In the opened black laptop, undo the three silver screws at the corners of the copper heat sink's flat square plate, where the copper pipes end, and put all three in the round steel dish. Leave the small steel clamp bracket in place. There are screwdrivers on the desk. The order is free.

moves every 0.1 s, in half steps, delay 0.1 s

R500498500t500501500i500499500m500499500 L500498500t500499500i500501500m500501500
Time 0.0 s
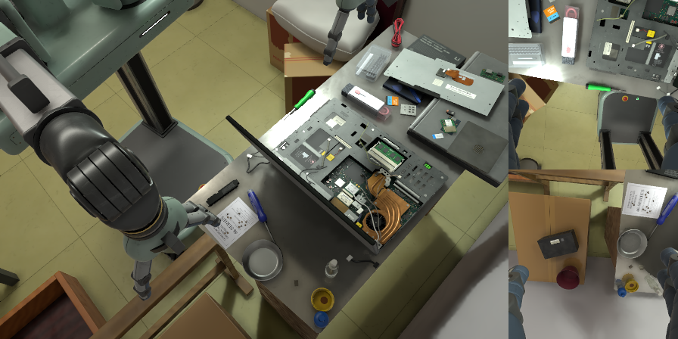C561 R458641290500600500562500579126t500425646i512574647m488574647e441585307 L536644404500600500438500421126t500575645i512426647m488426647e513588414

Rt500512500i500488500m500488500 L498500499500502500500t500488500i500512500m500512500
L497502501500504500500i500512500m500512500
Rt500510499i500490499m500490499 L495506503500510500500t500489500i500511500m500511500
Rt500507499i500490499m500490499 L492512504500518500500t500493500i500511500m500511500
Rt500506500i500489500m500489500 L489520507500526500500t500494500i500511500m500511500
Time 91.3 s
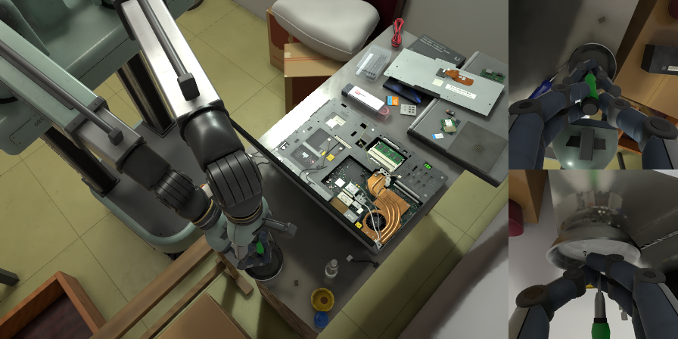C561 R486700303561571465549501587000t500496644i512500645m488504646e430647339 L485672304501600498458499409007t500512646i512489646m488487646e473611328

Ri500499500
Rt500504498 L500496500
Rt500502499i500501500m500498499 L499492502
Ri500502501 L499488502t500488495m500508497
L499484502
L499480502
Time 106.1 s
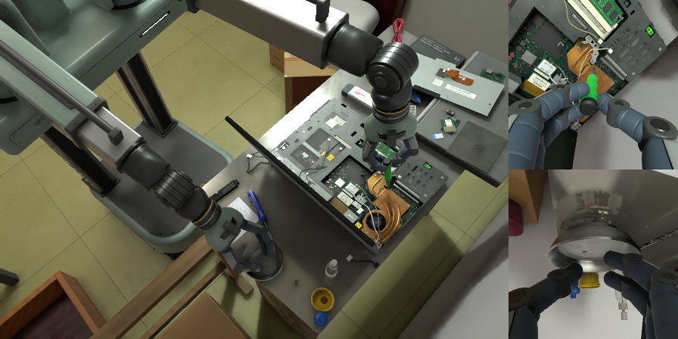C561 R486700303561571465549501587020t500481646i512518647m488518647e430647339 L553675345517598487595480475006t500511646i512488646m488487646e523614368

L500500500503522497500
hold
hold
hold
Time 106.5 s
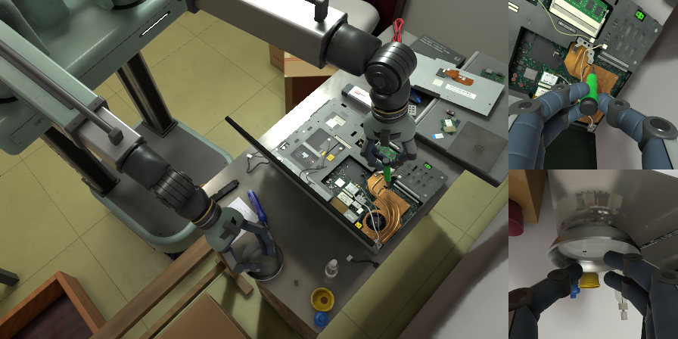C561 R486700303561571465549501587020t500481646i512518647m488518647e430647339 L553675345517598487591479465006t500511646i512488646m488487646e523614368

L502502501494462504500
L504504499486424510500
L507504498481384515500
L508504501475364519500
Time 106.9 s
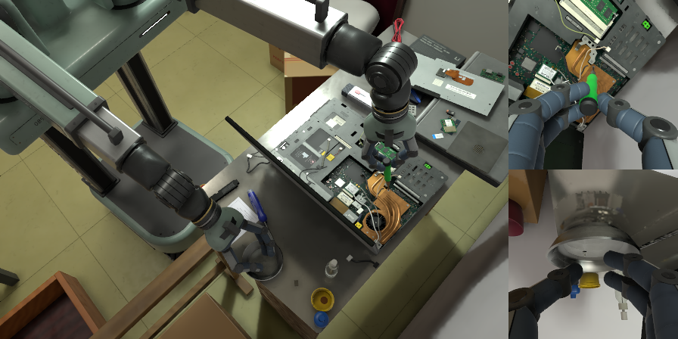C561 R486700303561571465549501587020t500481646i512518647m488518647e430647339 L554675345517598487598482498006t500511645i512489646m488487646e524614368

L510504501474352521500
L509504505472346521500
L509504505472344521500
L506506506472344521500
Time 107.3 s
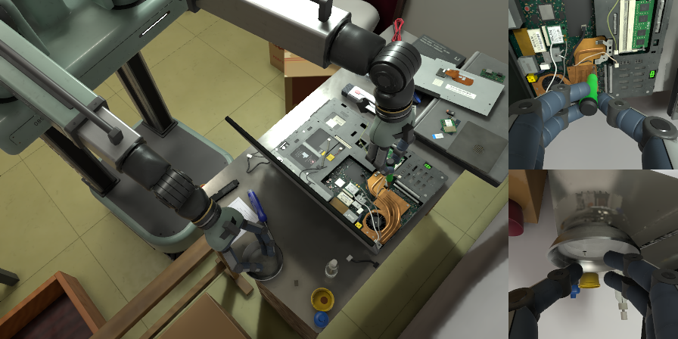C561 R486700303561571465549501587020t500481646i512518647m488518647e430647339 L555674345517598487567498574006t500511646i512489646m488486646e525614368

L506506508472344521500
L503506509472344521500
L501506509472344522500
L499506508472344522500
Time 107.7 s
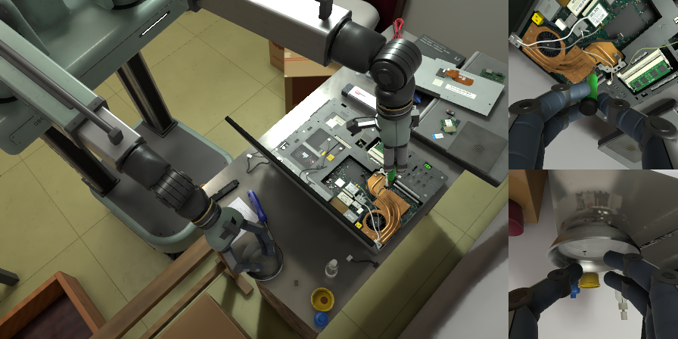C561 R486700303561571465549501587020t500481646i512518647m488518647e430647339 L556674347518598487486516598006t500511646i512489646m488486646e525614370

L498508508472342522500
L496508507474342521500
L494508506474342521500
L492508504472344521500
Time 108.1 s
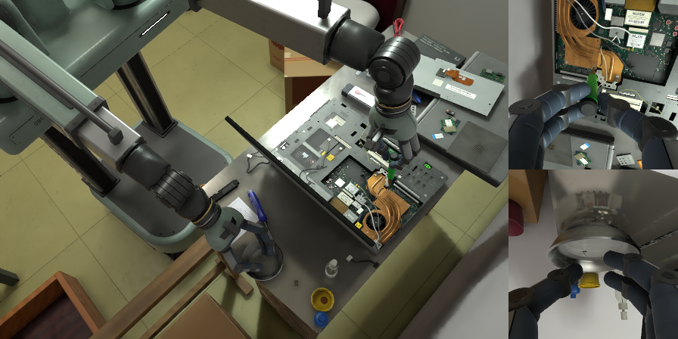C561 R486700304561571465549501587020t500481646i512518647m488518647e430647339 L555675348517598487415521548006t500511645i512489646m488486646e524614370

L491508501472344521500
L492506499472344521500
L493506496472344522500
L493506496472344522500
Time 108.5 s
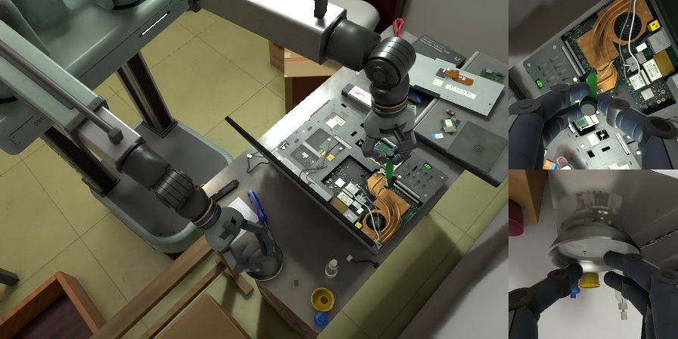C561 R486700303561571465549501587020t500481646i512518647m488518647e430647339 L554675348517598487408511462006t500511645i512489646m488486646e523615371

L494506494472344521500
L494506492472344521500
L497506491472344521500
L499504489472344521500
